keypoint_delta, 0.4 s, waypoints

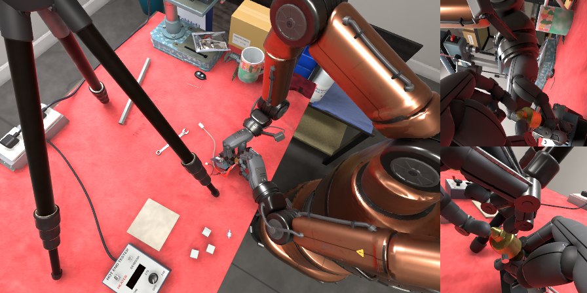R 77 649 230, -6 75 -65, -96 -22 -15, 0, tips 13 43 101, 19 35 103, 4 30 98, -8 37 47. L 95 601 226, -53 71 47, -4 53 -85, 7, tips 15 -25 91, 15 -54 92, 5 -37 62, -8 -34 55. Camera 1466, 6 91 41, 100 -6 0

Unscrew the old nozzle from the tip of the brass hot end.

R510498491487509512488507511t514526480i491479484m500496497r500499500 L513512489486487507489480513t500500500i500500500m500500499r500500500
